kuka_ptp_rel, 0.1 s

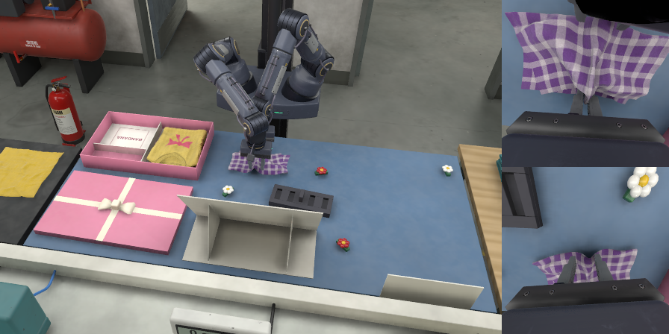R joints -12 68 24 61 -39 75 -138, 548 24 45, -12 0 -99, 4 -100 0, 35. L joints -41 53 -21 102 -3 36 36, 434 19 13, 1 1 -100, 12 -99 0, 8. Torso joints 486. Base. Camera 1776 214 1213, -72 -12 -69, -17 98 0

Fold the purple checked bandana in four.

R: PTP_REL {A1 0.07, A2 0.20, A3 -0.17, A4 0.16, A5 -0.14, A6 -0.59, A7 0.30}
L: GRIP(6.6)
